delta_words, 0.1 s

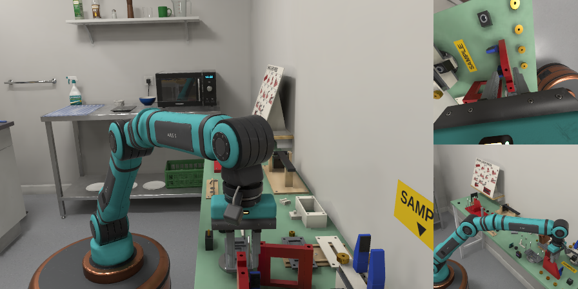R 39 368 542, 0 100 0, -100 0 1, 31. Camera 490, -1 26 96, 100 3 0

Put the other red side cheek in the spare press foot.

R left 1 down 21 near 1
